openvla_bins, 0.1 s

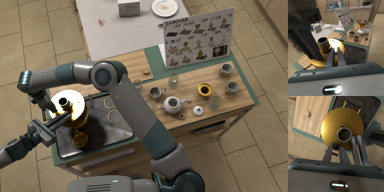R -434 55 1144, 0 42 91, 53 77 -35, 24. L -360 92 1131, 56 -47 68, 78 56 -26, 11. Base. Camera 1294, 0 -41 -91

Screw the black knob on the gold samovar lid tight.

128 128 128 128 127 128 75 128 128 128 128 128 128 0 128 128 128
